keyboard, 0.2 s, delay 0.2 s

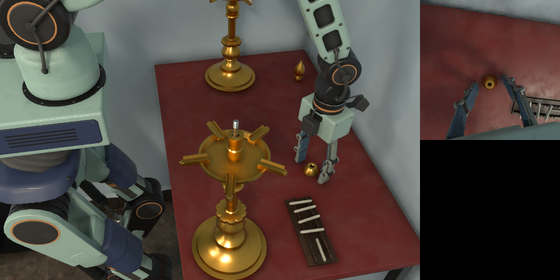R 236 723 633, 0 100 0, 54 0 -84, 66. Base. Camera 1466, 0 71 70, 100 0 0

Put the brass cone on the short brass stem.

> x40
